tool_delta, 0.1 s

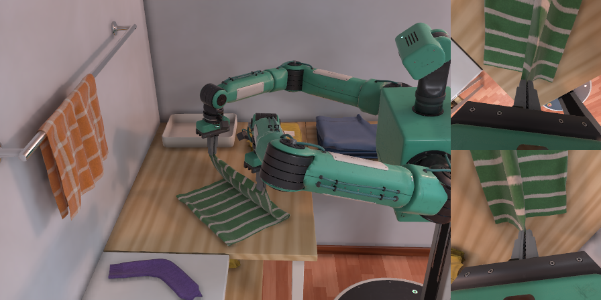R -96 878 1465, -9 100 -3, -81 -9 -57, 2. L 62 880 1242, -8 100 -5, 82 10 57, 2. Base. Camera 1807, -3 51 86, 100 6 0

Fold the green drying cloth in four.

R502521523503499501498 L500479524498500500499 B500500500
